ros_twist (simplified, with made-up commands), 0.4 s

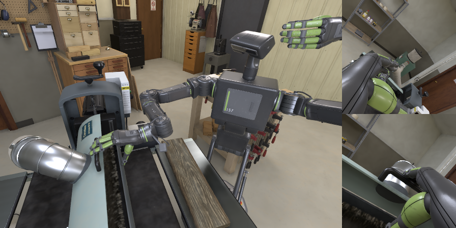R 652 -375 288, 45 -44 -78, 54 -56 63, 96, tips 15 -12 123, 22 114 120, 4 108 125, -13 110 120, -28 105 102. L 311 71 726, -16 -98 -11, -99 16 6, 96, tips 15 12 123, 21 -106 124, 4 -106 125, -13 -107 122, -28 -104 102. Camera 998 4 769, -79 -34 -52, -42 91 5

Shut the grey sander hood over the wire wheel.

right_twist: {linear: {x: -0.073, y: 0.075, z: -0.136}, angular: {x: -0.21, y: -0.21, z: 0.01}}
right_gripper: {position: 0.090}
right_thumb: {thumb_x: 0.000, thumb_y: 0.000, thumb_z: 0.000}
right_index: {index_x: -0.001, index_y: -0.020, index_z: 0.005}
right_middle: {middle_x: 0.000, middle_y: 0.000, middle_z: 0.000}
right_ring: {ring_x: 0.000, ring_y: -0.007, ring_z: 0.002}
right_little: {little_x: 0.000, little_y: 0.000, little_z: 0.000}
left_twist: {linear: {x: -0.002, y: 0.005, z: 0.000}, angular: {x: 0.00, y: 0.00, z: 0.00}}
left_gripper: {position: 0.096}
left_thumb: {thumb_x: 0.000, thumb_y: 0.000, thumb_z: 0.000}
left_index: {index_x: 0.000, index_y: 0.000, index_z: 0.000}
left_middle: {middle_x: 0.000, middle_y: 0.000, middle_z: 0.000}
left_ring: {ring_x: 0.000, ring_y: 0.000, ring_z: 0.000}
left_little: {little_x: 0.000, little_y: 0.000, little_z: 0.000}
